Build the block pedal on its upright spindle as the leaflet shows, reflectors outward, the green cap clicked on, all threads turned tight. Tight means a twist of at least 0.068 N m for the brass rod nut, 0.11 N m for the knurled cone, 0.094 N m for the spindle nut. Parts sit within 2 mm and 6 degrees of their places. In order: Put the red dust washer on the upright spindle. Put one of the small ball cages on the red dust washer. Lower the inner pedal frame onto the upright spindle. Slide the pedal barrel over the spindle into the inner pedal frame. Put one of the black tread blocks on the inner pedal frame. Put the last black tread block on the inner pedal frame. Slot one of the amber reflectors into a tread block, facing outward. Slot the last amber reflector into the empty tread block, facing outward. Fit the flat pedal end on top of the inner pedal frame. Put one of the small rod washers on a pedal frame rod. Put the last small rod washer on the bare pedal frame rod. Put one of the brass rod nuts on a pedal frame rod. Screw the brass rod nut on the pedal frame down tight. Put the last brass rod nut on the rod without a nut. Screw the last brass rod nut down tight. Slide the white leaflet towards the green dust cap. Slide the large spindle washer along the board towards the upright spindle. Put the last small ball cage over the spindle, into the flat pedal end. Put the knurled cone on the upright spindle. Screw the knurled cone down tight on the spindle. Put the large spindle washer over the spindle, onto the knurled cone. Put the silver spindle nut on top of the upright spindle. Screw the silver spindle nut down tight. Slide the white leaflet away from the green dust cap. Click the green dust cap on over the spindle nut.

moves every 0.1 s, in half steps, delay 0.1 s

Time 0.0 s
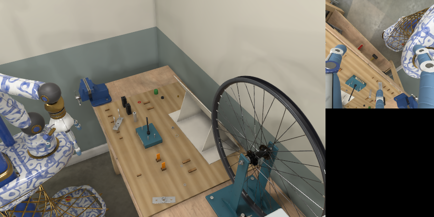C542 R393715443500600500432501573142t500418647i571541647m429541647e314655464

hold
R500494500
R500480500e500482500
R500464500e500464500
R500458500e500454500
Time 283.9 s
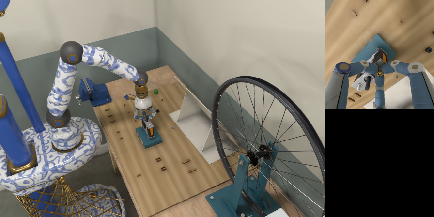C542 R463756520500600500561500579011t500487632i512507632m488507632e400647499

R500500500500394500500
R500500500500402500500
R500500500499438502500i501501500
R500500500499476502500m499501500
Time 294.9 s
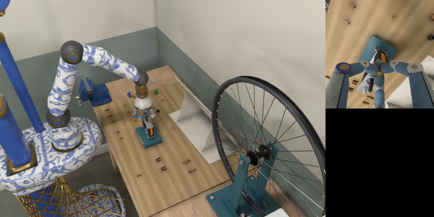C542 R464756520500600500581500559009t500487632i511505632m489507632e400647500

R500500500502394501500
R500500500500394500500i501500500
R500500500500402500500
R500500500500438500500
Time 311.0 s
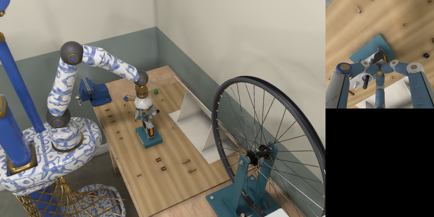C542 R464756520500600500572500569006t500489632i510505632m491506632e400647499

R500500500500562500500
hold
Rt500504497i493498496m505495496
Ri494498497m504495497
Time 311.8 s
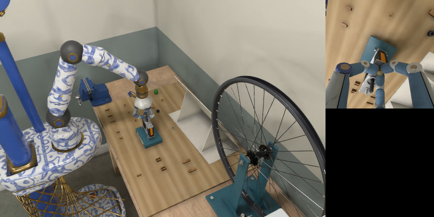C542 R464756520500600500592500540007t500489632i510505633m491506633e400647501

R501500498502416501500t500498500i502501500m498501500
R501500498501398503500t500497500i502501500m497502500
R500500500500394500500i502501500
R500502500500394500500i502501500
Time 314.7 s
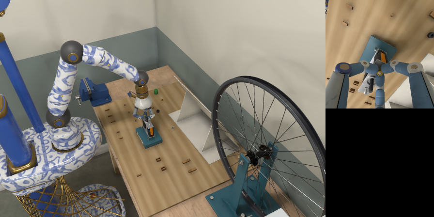C542 R464756520500600500589500545008t500488632i511505632m490506632e400647501

R500500500502398501500t500498500i502501500
R500500500502394501500i502501500
R501500498500394500500t500499500
R500500500500402500500
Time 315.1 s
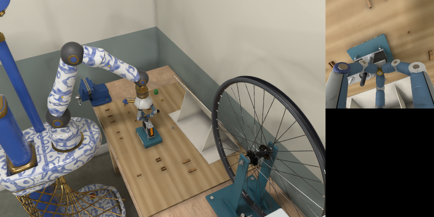C542 R464756520500600501536500593012t500486632i513507632m489508632e401647498

R500500500500438500500
R502502501500476500500
R503502499
hold
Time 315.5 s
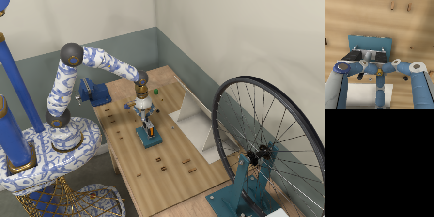C542 R463756520500600500499500600012t500486631i513507632m489508632e401647497

Rt500501502i498500501m501498501
R502502501500504500500t500503502i496498501m503497501
R502502501500506500500i496498500
R502502501500508500500t500504501i495497500m499500500
R502504501500514500500t500499500i499500499m501499499
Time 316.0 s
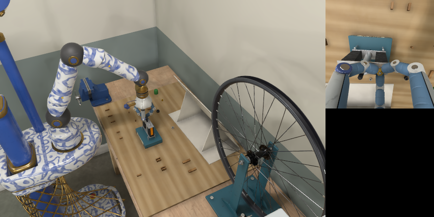C542 R463756520500600500501500600008t500489632i511506633m490507633e401647497

R502504501500548500500t500501499i496498497m504497497
R502502501500582500500t500503497i494497495m508495495
R500502500500602500500t500505497i493496495m508494495
R501500498500606500500
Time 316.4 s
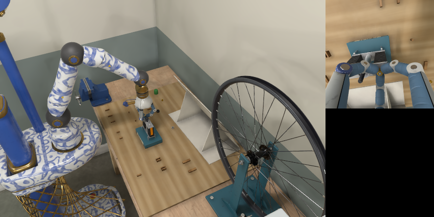C542 R464756520500600500532500595006t500489632i510505632m491506632e401647498

R501500498500606500500t500505497m506495496
R500500500500596500500i492497495
R500502500500562500500
hold
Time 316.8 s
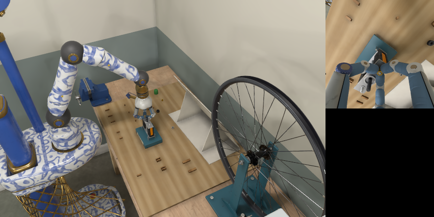C542 R464756520499600500588500548006t500489632i510505632m491506632e400647501

R500502500500504500500
hold
R500500500
hold
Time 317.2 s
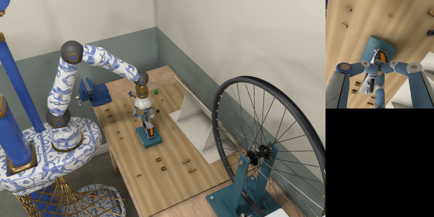C542 R464756520500600500593500538006t500489632i510505632m491506632e400647501

hold
hold
hold
R498500499500498500500t500503498i495499498m503497498
R498500499500488500500t500501500i499500500m501499500
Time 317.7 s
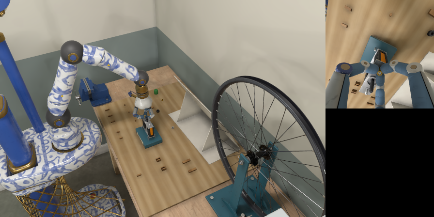C542 R464756520500600500592500539006t500489632i510505633m491506633e400647501

R498500499500452500500t500499500i501500500m499500500
R501500498502416501500t500498500i502501500m499501500
R501500498502398501500t500497500m498502500
R500500500500394500500t500497500i502501500m498502500
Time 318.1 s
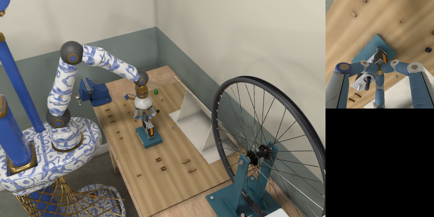C542 R463756520499600501562500579010t500487633i512506633m490507633e400647499

R500500500500394500500
R500500500500400500500i502500500m498502500
R500500500500436500500m499501500
R500500500500476500500
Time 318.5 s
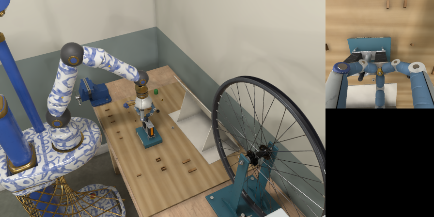C542 R463756520500600500500500600014t500485632i514506633m488509633e401647497

hold
hold
R502502501500504500500t500502501i496500500m502498500
R502502501502506501500t500504501i495498500m504496500
R502502501502508501500t500504501i495498500
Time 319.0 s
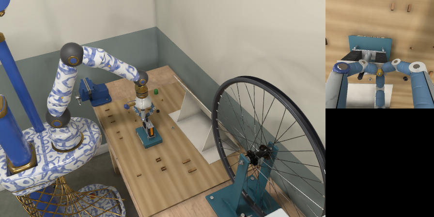C542 R463756520500600500499500600014t500486632i513507633m488508633e401647497

R503502499500514500500t500504501i495497500m500499500
R502502501500548500500t500500499i498499499m501499499
R500502500500584500500t500502498i496498497m504497497
R501502498500602500500t500504497i494497495m508495495
